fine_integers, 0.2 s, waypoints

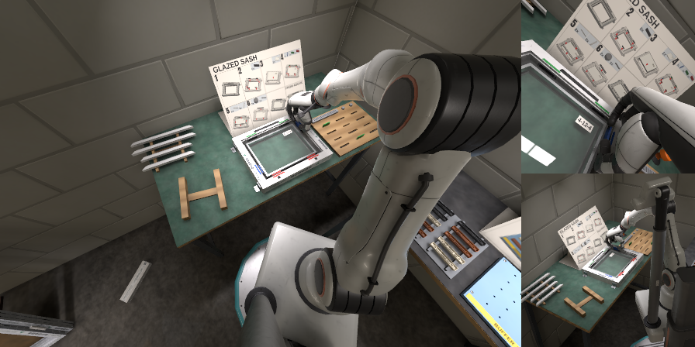R 634 213 56, 3 -10 -99, 65 76 -6, 19, tips 24 38 155, 25 92 157, 9 64 89, -14 61 80, -31 59 72. Base. Camera 4 178 698, 46 15 -87, 32 -95 0
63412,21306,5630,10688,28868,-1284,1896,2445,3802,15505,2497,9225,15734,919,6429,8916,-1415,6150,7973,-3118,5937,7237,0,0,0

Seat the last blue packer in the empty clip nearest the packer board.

63798,21103,5294,10682,28897,-1580,429,2506,4677,15169,2624,8330,15386,922,6431,8908,-1433,6185,7941,-3049,5897,7268,4,-8,0
